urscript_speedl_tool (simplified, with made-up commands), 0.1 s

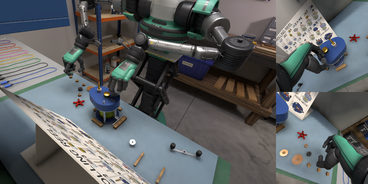R -279 412 642, -1 100 0, -57 0 -82, 18, tips 17 24 106, 17 70 108, 7 43 74, -10 41 66, -21 39 59. L -42 369 483, -2 100 -1, 60 2 80, 27, tips 15 -26 124, 23 -68 125, 7 -67 125, -10 -40 66, -22 -39 59. Base. Camera 525, 8 60 79, 99 -12 0

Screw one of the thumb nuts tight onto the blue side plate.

right: speedl(in_tool([0.000, 0.000, 0.000, 0.00, 0.00, 0.00]), a=5)
right: rq_move(207)
right: set_thumb([0.000, 0.000, 0.000])
right: set_index([0.000, 0.000, 0.000])
right: set_middle([0.000, 0.000, 0.000])
right: set_ring([0.000, 0.000, 0.000])
right: set_little([0.000, 0.000, 0.000])
left: speedl(in_tool([0.005, -0.004, 0.012, -0.06, -0.08, -2.23]), a=5)
left: rq_move(185)
left: set_thumb([0.000, 0.000, 0.000])
left: set_index([0.000, 0.000, 0.000])
left: set_middle([0.000, 0.000, 0.000])
left: set_ring([0.000, 0.000, 0.000])
left: set_little([0.000, 0.000, 0.000])
set_base([0.000, 0.000, 0.00])
